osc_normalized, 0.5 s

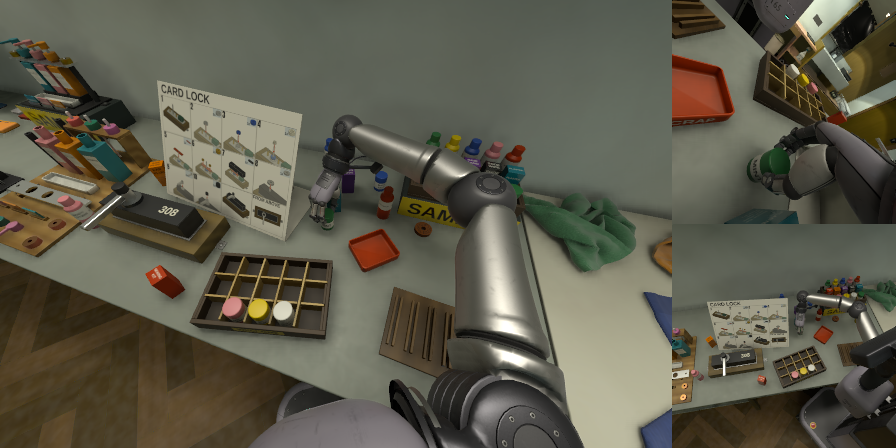R 502 -78 49, 0 0 -100, -63 78 0, 29, tips 13 18 104, 20 59 105, 5 60 105, -8 34 53. Base. Head -13 52. Camera 125 -18 492, 60 -13 -78, -22 -98 0

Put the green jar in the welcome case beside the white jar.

[-0.300, 0.106, 0.323, 0.002, 0.002, 0.022, 0.66, 0.001, 0.007, -0.004, 0.000, -0.018, -0.007, 0.000, -0.022, -0.005, 0.000, -0.001, -0.017, 0.000, 0.000, 0.000, 0.000, 0.000]
